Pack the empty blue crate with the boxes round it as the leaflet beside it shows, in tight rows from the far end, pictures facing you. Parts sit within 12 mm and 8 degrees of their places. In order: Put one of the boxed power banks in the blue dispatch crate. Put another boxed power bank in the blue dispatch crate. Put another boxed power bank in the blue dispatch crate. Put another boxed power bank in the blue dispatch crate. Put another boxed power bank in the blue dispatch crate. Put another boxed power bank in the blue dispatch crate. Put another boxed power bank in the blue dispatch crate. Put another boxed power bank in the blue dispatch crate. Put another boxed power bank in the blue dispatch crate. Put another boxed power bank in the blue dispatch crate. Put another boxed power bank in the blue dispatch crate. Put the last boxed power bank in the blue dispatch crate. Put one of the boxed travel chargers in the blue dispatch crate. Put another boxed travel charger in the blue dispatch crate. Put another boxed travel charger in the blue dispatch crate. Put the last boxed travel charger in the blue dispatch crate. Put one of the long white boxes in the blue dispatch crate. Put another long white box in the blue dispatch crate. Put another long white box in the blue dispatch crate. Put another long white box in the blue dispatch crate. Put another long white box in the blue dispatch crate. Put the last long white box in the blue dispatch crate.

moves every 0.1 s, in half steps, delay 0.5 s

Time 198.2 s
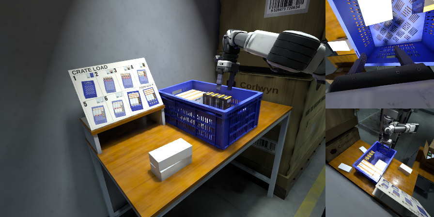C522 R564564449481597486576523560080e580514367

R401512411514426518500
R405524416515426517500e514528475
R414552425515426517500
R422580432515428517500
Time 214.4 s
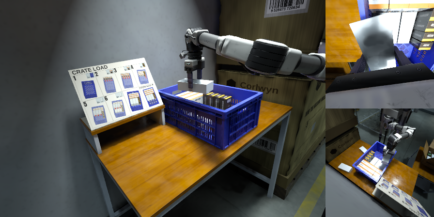C522 R533561463500600499569501572073e571519383

R500554500
R500522500
hold
hold
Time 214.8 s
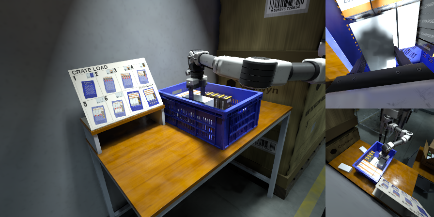C522 R535587468500600499578501562073e568532384

hold
hold
hold
hold
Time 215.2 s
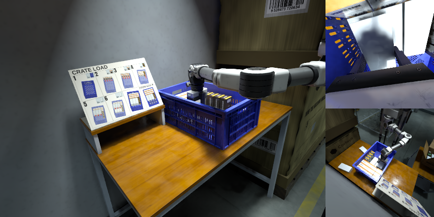C522 R535600468499600499578501563073e568538384

hold
R488510504
R479522506
R476526506
R479522504500500500510
R488514504501502502507
hold
R500500500500500500500
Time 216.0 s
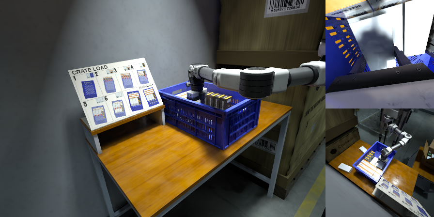C522 R535601469499600499578501563073e567538385

hold
hold
hold
hold
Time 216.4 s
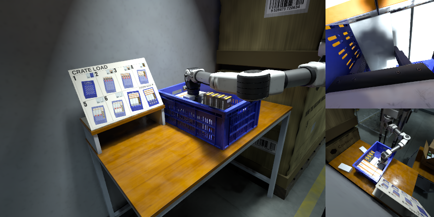C522 R531605469500600499578501562073e567541387

hold
R500474500
R500448500
R500430500
R502424499e503470496
R501404502500504500500
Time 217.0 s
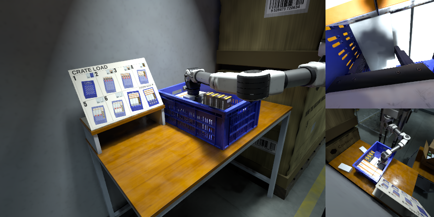C522 R531605470499600499578501562080e567541387

R509386504500510500516
R539392518500524500500
R574418534500538500500
R601456547499550498500
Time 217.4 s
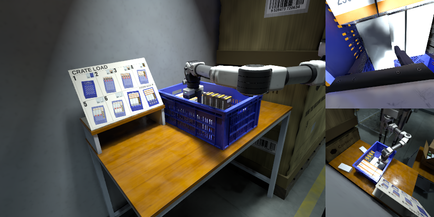C522 R531595470499600499578501562080e567536387

R615484554499558498500
R621498557499562498500
R624500558500564500500
R624502558500566500500
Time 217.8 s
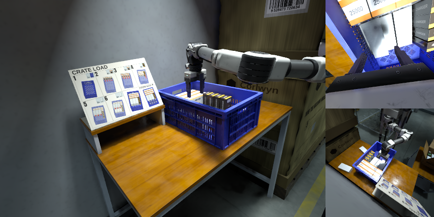C522 R536573472499600500585501553085e568526388

R624502558499566498500
R622500559499566498500e491508579
R622500559501566497500
R622500559501566497500
